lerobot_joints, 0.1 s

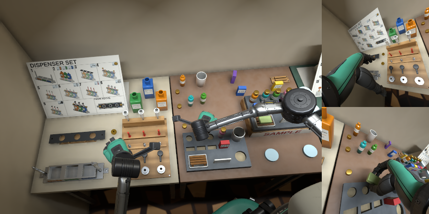R joints 93 14 -104 84 60 -100 130, 532 -57 80, 1 -1 -100, 52 -86 1, 29, tips 15 24 124, 24 68 126, 6 69 125, -10 43 56, -22 42 51. L joints 78 69 -60 109 65 -76 38, 538 295 242, 1 1 -100, -100 0 -1, 96, tips 15 12 123, 21 -106 124, 4 -106 125, -13 -107 122, -28 -104 102. Torso joints 270. Base. Camera 216 294 1056, 45 -23 -87, -53 -84 -6
{"right_j1.pos": 93.3, "right_j2.pos": 13.8, "right_j3.pos": -103.9, "right_j4.pos": 83.6, "right_j5.pos": 60.4, "right_j6.pos": -99.7, "right_j7.pos": 130.4, "right_grip.pos": 30, "right_thumb_x.pos": 14.9, "right_thumb_y.pos": 24.1, "right_thumb_z.pos": 124.1, "right_index_x.pos": 23.6, "right_index_y.pos": 68.1, "right_index_z.pos": 125.6, "right_middle_x.pos": 6.2, "right_middle_y.pos": 68.6, "right_middle_z.pos": 124.8, "right_ring_x.pos": -10.0, "right_ring_y.pos": 43.2, "right_ring_z.pos": 55.7, "right_little_x.pos": -22.1, "right_little_y.pos": 41.7, "right_little_z.pos": 50.6, "left_j1.pos": 78.2, "left_j2.pos": 68.7, "left_j3.pos": -59.8, "left_j4.pos": 109.2, "left_j5.pos": 65.3, "left_j6.pos": -75.7, "left_j7.pos": 38.3, "left_grip.pos": 100, "left_thumb_x.pos": 15.1, "left_thumb_y.pos": 12.0, "left_thumb_z.pos": 123.1, "left_index_x.pos": 21.1, "left_index_y.pos": -105.7, "left_index_z.pos": 124.2, "left_middle_x.pos": 4.0, "left_middle_y.pos": -106.2, "left_middle_z.pos": 125.3, "left_ring_x.pos": -12.5, "left_ring_y.pos": -106.9, "left_ring_z.pos": 121.5, "left_little_x.pos": -28.1, "left_little_y.pos": -104.4, "left_little_z.pos": 102.2, "t1.pos": 270.3, "forward.pos": 0.0, "left.pos": 0.0, "turn_left.pos": 0.0}

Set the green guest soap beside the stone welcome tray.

{"right_j1.pos": 91.1, "right_j2.pos": 12.0, "right_j3.pos": -104.5, "right_j4.pos": 72.2, "right_j5.pos": 61.2, "right_j6.pos": -98.3, "right_j7.pos": 131.3, "right_grip.pos": 15, "right_thumb_x.pos": 16.0, "right_thumb_y.pos": 35.5, "right_thumb_z.pos": 121.3, "right_index_x.pos": 22.7, "right_index_y.pos": 61.9, "right_index_z.pos": 124.2, "right_middle_x.pos": 5.8, "right_middle_y.pos": 63.5, "right_middle_z.pos": 123.4, "right_ring_x.pos": -10.3, "right_ring_y.pos": 42.6, "right_ring_z.pos": 56.0, "right_little_x.pos": -21.6, "right_little_y.pos": 41.7, "right_little_z.pos": 50.9, "left_j1.pos": 78.3, "left_j2.pos": 68.7, "left_j3.pos": -59.7, "left_j4.pos": 109.2, "left_j5.pos": 65.4, "left_j6.pos": -75.8, "left_j7.pos": 38.3, "left_grip.pos": 100, "left_thumb_x.pos": 15.1, "left_thumb_y.pos": 12.0, "left_thumb_z.pos": 123.1, "left_index_x.pos": 21.1, "left_index_y.pos": -105.7, "left_index_z.pos": 124.2, "left_middle_x.pos": 4.0, "left_middle_y.pos": -106.2, "left_middle_z.pos": 125.3, "left_ring_x.pos": -12.5, "left_ring_y.pos": -106.9, "left_ring_z.pos": 121.5, "left_little_x.pos": -28.1, "left_little_y.pos": -104.4, "left_little_z.pos": 102.2, "t1.pos": 269.7, "forward.pos": 0.0, "left.pos": 0.0, "turn_left.pos": 0.0}
